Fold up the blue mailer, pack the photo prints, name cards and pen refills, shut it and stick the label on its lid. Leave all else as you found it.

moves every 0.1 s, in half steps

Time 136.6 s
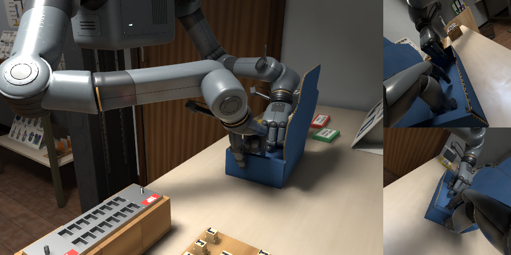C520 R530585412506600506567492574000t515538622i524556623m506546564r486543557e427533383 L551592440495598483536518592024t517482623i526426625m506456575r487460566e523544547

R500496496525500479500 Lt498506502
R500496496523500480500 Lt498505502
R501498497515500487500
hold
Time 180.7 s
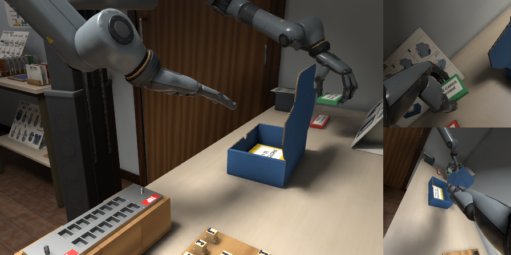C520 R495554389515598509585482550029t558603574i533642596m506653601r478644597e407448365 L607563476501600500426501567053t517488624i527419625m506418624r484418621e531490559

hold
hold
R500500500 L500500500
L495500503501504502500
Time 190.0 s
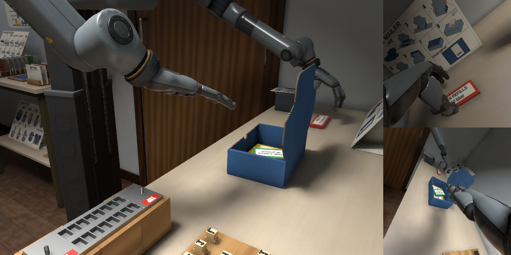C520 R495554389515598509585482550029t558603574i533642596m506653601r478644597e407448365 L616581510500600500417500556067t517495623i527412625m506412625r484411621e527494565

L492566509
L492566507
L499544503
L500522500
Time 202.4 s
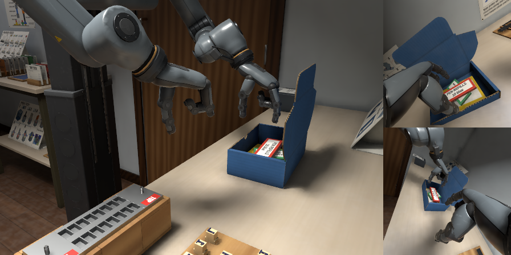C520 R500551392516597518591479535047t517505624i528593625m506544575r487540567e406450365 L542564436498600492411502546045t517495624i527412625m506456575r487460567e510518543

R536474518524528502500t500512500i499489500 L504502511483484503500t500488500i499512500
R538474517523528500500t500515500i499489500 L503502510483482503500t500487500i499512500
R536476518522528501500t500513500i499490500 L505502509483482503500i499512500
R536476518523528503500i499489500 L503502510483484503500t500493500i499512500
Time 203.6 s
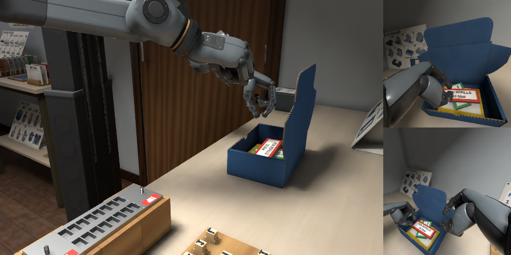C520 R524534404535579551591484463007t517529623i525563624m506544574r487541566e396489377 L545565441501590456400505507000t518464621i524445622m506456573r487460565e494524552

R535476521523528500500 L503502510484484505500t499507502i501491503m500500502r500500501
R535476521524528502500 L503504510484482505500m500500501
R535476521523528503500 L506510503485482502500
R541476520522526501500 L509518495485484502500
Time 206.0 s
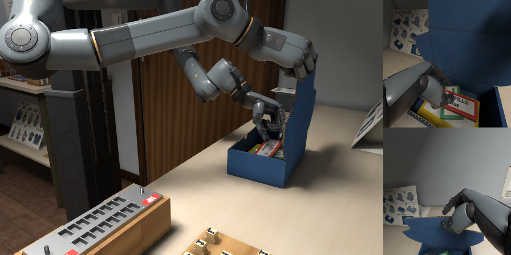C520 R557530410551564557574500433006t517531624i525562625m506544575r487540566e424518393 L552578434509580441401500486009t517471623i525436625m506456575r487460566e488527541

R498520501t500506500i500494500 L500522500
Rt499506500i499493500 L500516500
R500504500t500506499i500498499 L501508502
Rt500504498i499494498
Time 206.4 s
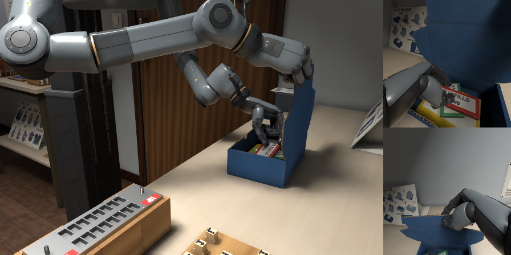C520 R556533410552564557574500433000t517538624i524556626m506544574r487540566e424518394 L552582434509580441401500486009t517471623i525436625m506456575r487460566e488527540

Rt502514494i499484493m500500499r500500498 L501506502500500500500
Rt504526487i498472485m500500497r500500497 Lt499501501
Rt505534481i497466477m500500497r500500497 Lt498501501
Ri497467478m500500497r500500497
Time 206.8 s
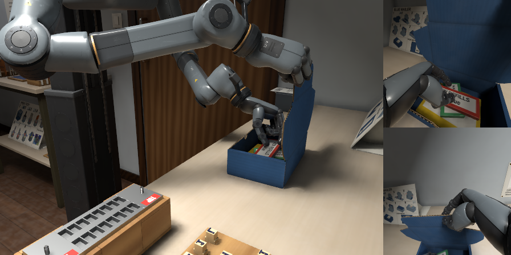C520 R556534411551564557574500433000t516541622i524553624m506544572r487540564e424518394 L552582434509580440401500486009t518471624i525436625m506456575r487460566e488527541

Rm500500497r500500497
Rt507533482m500500497r500500497
R498504501497500495500m500500497r500500497 Lt497501500
R491504505491500489500
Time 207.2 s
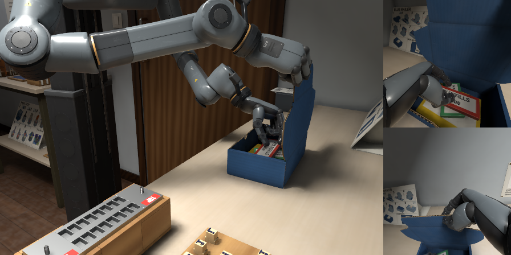C520 R556534411553564556574499433000t516542622i524553624m506544567r487540560e423519395 L552582434509580440401500486008t518471624i525436625m506456575r487460566e488527541

R486506508489500485500m500500497r500501498 L500506500t497502500
R484508509490498483500
R484510509487498477500
R482514513482500473500m500501498r500501498 Lt497502500
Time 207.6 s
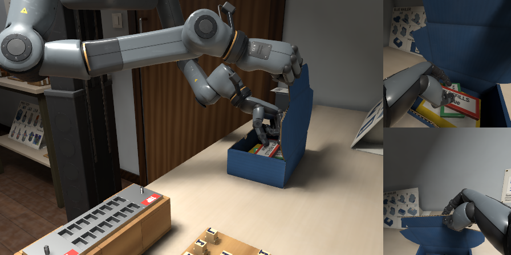C520 R553534413561561551573483433000t516542622i524553624m506544565r487541558e417522403 L552582434509580440401500486009t517471624i525436625m506456575r487460566e488527541

R484518512480500470500
R489522509479498468500
R498524504479498468500
R502530499480500470500 Lt497503500
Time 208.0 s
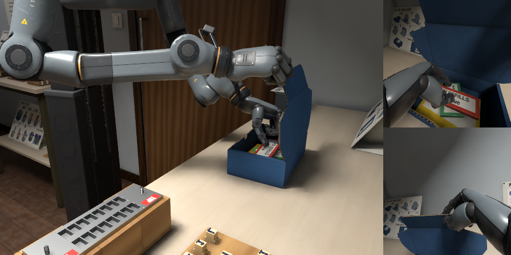C520 R550535414574552543566458438000t517542622i524554624m506545563r487542556e411526418 L551582434509580440401500486008t517471624i525436625m506456575r487460566e488527540

R503534498482500473500
R506536499484500477500 L503506501
R508536498485500478500 Lt497503500
R505536497486500480500
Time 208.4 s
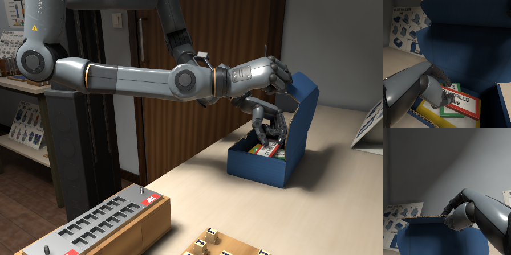C520 R551540414583542537556439444000t515543622i524553624m506545563r487542556e413528430 L552582434509580440401500486009t517472623i525436625m506456575r487460566e488527541

R503530498489500485500
R503518498493500492500
hold
hold
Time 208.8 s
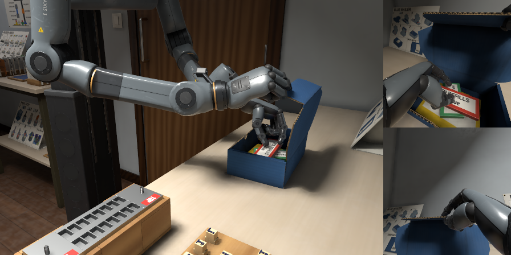C520 R551543414586537535551432447000t514543622i524552624m506545563r487542556e416528433 L552582434509580440401500486010t517472623i525436625m506456575r487460566e488527541

hold
R499514498t505517493i499483492 Lt498509501i501494500
R497524499t501500500i500499500 Lt497514500i501490500
R496530500500500504500t500499500i500501500 Lt498515500
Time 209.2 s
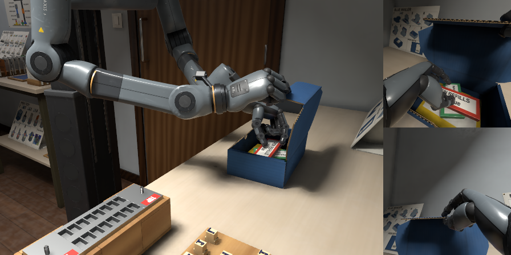C520 R550546414586537535551432447000t514540623i524553624m506545563r487542556e416528434 L552582434509580440401500486019t516478623i526429625m506456575r487460566e488527541

R497534502503500505500t500499500i500501500 Lt497514500
R495538503505500509500t500499499i500501499 Lt498510500
R496538505507500512500t501499499i500501499
R498538504508500518500t502491500i500506499m500499504r500499504 Lt498505500
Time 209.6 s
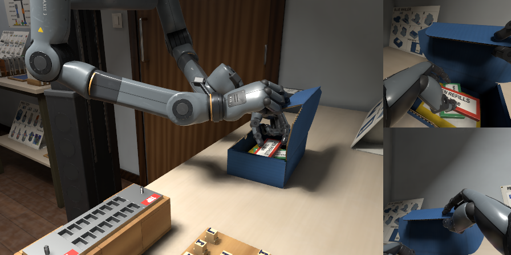C520 R549553415584541536555438444000t513537622i525561625m506545563r487542556e415528434 L552582434509580440401500486029t516486623i526426625m506456575r487460566e488527541

R496532505509500520500t504483500i501512499m500498507r500499505 Lt498503500
R487504510508500514500t503480501i502518499m500499508r500499505 Lt498501500
R474474511505500509500t502488501i502515499m500500506r500499506 L498502504t498500500
R447460496504502507500i501511499m500501505r500499505 L485476522t498499500
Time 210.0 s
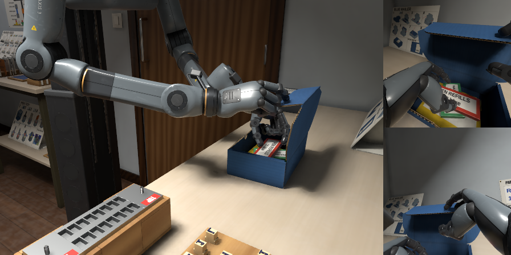C520 R545552417580547539560446441027t517518623i527580624m506544572r487540564e410527433 L552581435508580440401500486029t516487623i526426625m506456575r487460566e488527541

R424462477506504506500 L477446543t498498500e488498560
R437478463512512509500i500501500m500500502r500500502 L493434560497500499500t501496500e494490573
R468492456518520515500i500498501 L516442564493500500500t502496500e500484569
R488502451520524519500i500494501 L545454566490500499500
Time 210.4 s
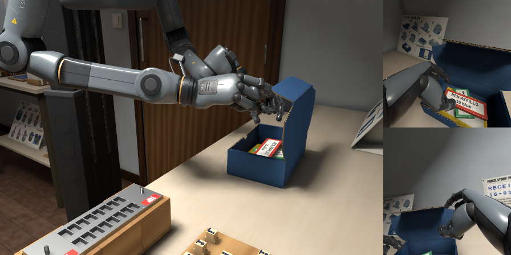C520 R533548408579550535557458430028t517518624i527582624m506544575r487540567e399523433 L552568448509578438401500486026t516483623i526426625m506456575r487460566e486526555

R494506450521526520500i499493501 L564466563487502498500t501498500
R492506449521526520500i500494501 L570470561487500498500
R487504450521526520500e509504511 L568470562487500498500e522474550
R487504450520526519500 L566466563486500496500e523470549
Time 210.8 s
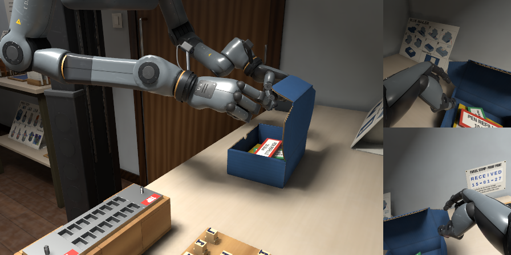C520 R531549397577557528547479414025t517518624i526575625m506544575r487540567e400523437 L567562461510571431401500486024t517482623i526426625m506456575r487460566e490521566

R490504450518524520500e513506495 L568468562486500496500e522470543
R493506448519524521500e511506471 L576472551487500498500
R503510445518524520500e517508453 L582476534488500500500
R532524440512518514500e544514449 L585484499
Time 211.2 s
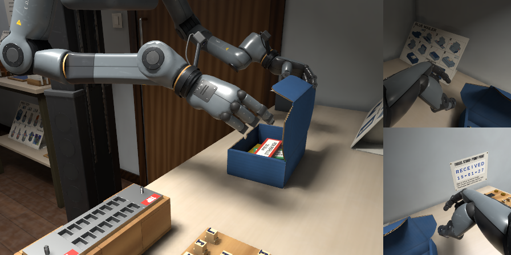C520 R530551387574563524535495406025t517518624i526574625m506544575r487540567e403525431 L581556470510565425401500486024t517482623i526426625m506456575r487460566e497514573

R557534442507510508500 L579494473497498499500
R545524462 L552498475
hold
R497498502
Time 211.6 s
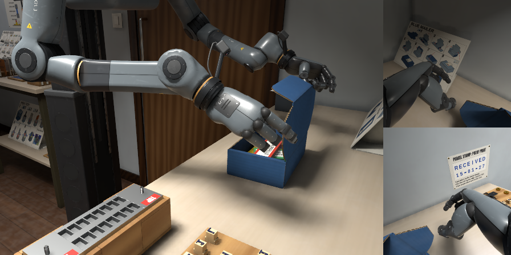C520 R538556379573564523531500405025t517518624i526574625m506544575r487540567e412527425 L593556466511564424401500486024t517482623i526426625m506456575r487460566e504514567

hold
R498498501500500500500
R503502498
R519506496e511502487 L513504486
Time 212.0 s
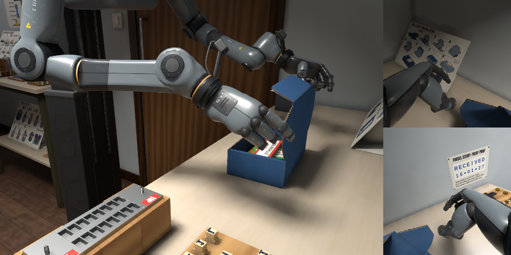C520 R538556379573564523530500405025t517518624i526574625m506544575r487540567e412527425 L592556466511564424401500486024t517482623i526426625m506456575r487460566e504514567

R541506495499500498500e531504473 L525506472
R546506496e539506480 L524506465499502498500
R532504507e529504497 L508504470
R512500516e509502511 L490500483
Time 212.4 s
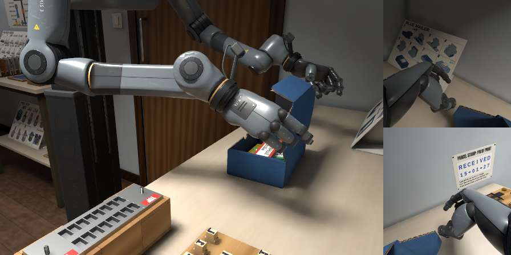C520 R546557379573564523531499405025t517518624i526574625m506544575r487540567e418528422 L595557459510564424401501487024t517482623i526426625m506456575r487460566e507515560

R498496520498500497500e495500512 L478498494498498497500
R488498523497500495500e484500512 L474498503
R483498523t500499500e479498512 L472500504498500497500
R484500525498500497500e477498513 L473500502498502497500
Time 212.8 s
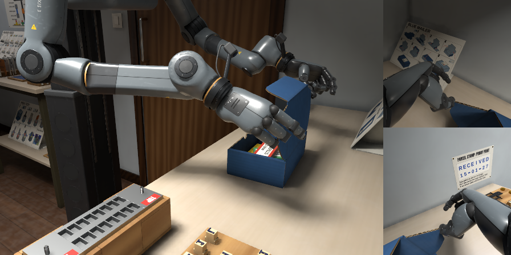C520 R544556383575563522530497405021t516522623i526574625m506544575r487540567e416528424 L591556460513563423401503486021t516478623i526426625m506456575r487460566e503517561

R487500526t501495501e479496512 L470502501t501504501
R488502528t502493501e483496510 L469502499t502506501
R491502528t502490502e486498508 L469502495t502508502
R494502529t503488502e489498509 L470502492t503510502
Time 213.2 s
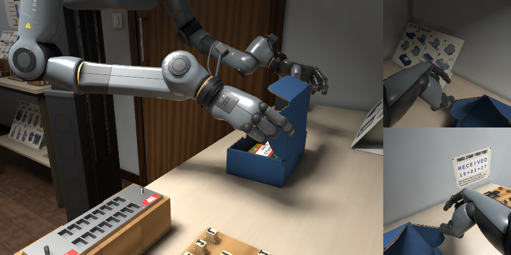C520 R540556388575562521531496405020t515522623i526574625m506544575r487540567e411527425 L585556461513563423401504487020t516478623i526426625m506456575r487460566e498518563

R495502528t503488501e491498508 L473502493t503511501
R498502524503502501500e493498504 L477500492
R500500523t502494500e495500496 L480500489501500502500t502506500
R501498522501500502500t502497500e498500497 L479500487502500503500
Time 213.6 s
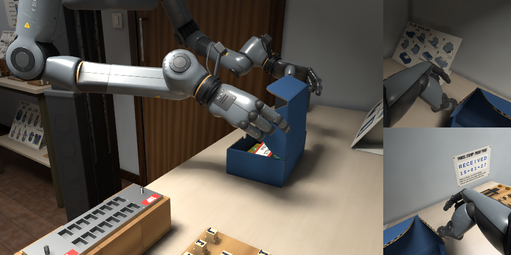C520 R540557392575562522530497405028t517515624i526574625m506544575r487540567e409526425 L581557460512563423401503487027t518484624i526426625m506456575r487460566e495520564

R501500522 L480500486t501502500
R503500521t501499500 L481500488t500502500
R505500520t501499500 L483500487t500501500
R507500519501494502500t501500500 L487500485500506500500t500501500
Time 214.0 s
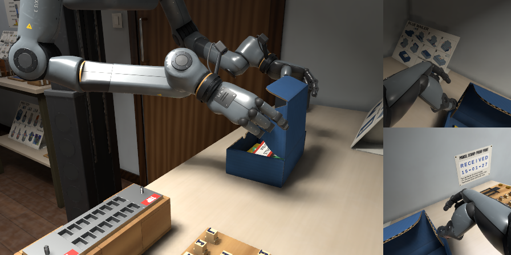C520 R540557396575563522530497405027t517516624i526574625m506544575r487540567e409527427 L577557457512563424401502487027t517484624i526426625m506456575r487460566e494521563

R513498518500480500500t501500500e502496467 L490498478500520500500t500501500
R518498515500470500500 L494498478500530500500t500501500
R516498512500468500500t501499500 L499498482500532500500t500501500
R509500511497468499500t500499500 L496498489498532497500
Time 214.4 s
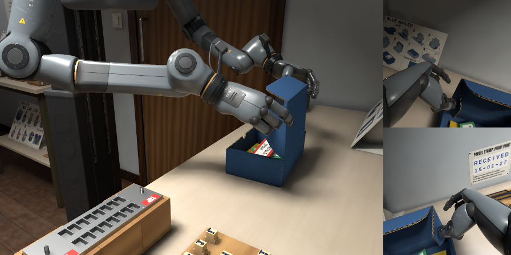C520 R543556400569563535547497412025t518518623i526574625m506544575r487540567e409525416 L575556453498563423400503505025t517482624i526426625m506456575r487460566e503515566

R503500512493466492500 L490498494497532490500
R501500513493466492500 L488498495497532490500
R502498511495468496500 L493498492497532495500t501501500
R506498506497468499500 L498496489501532497500
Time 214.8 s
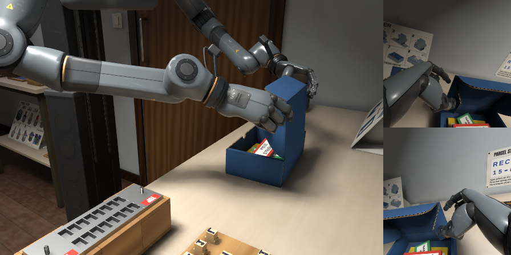C520 R544556404560563550569491429025t517518623i526574625m506544575r487540567e409519400 L572556451480562424406509532025t516482623i526426625m506456575r487460566e512507569

R509500504498468501500 L503498489502532499500
R509500504498468501500 L501498490502532499500
R507500508496468500500t500500501 L498498492502532496500
R503500505496476500500 L497498495501524497500
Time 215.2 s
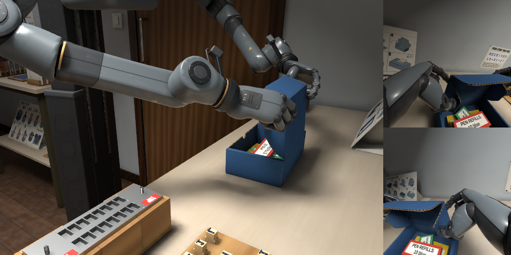C520 R545556405548564560583490445026t517517624i526575625m506544575r487540567e415507382 L572556449466564431415510551025t517483623i526426625m506456575r487460566e526494566

R501500502498488501500 Lt501500501
R498500501500496500500 L497500499500504500500
Rt501501500
Lt501499500
